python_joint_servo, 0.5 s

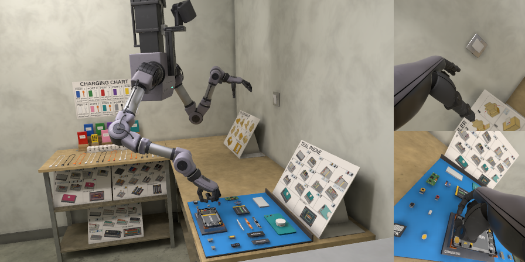R joints -24 43 98 43 -36 -4, 362 -481 56, 0 0 -100, 99 15 0, 3, tips 16 33 109, 22 59 110, 5 43 73, -11 40 65, -27 38 59. L joints 18 14 140 0 -100 0, 480 345 444, 35 24 -91, -93 1 -35, 96, tips 15 12 123, 26 -105 124, 5 -106 125, -16 -106 122, -40 -102 103. Torso joints 570. Base. Camera 554 -1721 665, -18 96 -22, 98 17 -5
right.servo_j([-0.412, 0.748, 1.712, 0.756, -0.620, -0.073])
right.gripper.move(0.003)
right.move_thumb(0.016, 0.033, 0.109)
right.move_index(0.022, 0.059, 0.110)
right.move_middle(0.005, 0.043, 0.073)
right.move_ring(-0.011, 0.040, 0.065)
right.move_little(-0.027, 0.038, 0.059)
left.servo_j([0.318, 0.243, 2.442, 0.002, -1.750, -0.001])
left.gripper.move(0.096)
left.move_thumb(0.015, 0.012, 0.123)
left.move_index(0.026, -0.105, 0.124)
left.move_middle(0.005, -0.106, 0.125)
left.move_ring(-0.016, -0.106, 0.122)
left.move_little(-0.040, -0.102, 0.103)
torso.move(0.570)
base.move(0.000, 0.000, 0.000)

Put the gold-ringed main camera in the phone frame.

right.servo_j([-0.343, 0.480, 1.840, 0.487, -0.826, -0.062])
right.gripper.move(0.007)
right.move_thumb(0.015, 0.031, 0.109)
right.move_index(0.022, 0.061, 0.110)
right.move_middle(0.005, 0.044, 0.074)
right.move_little(-0.027, 0.037, 0.059)
left.servo_j([0.317, 0.241, 2.442, 0.000, -1.749, -0.002])
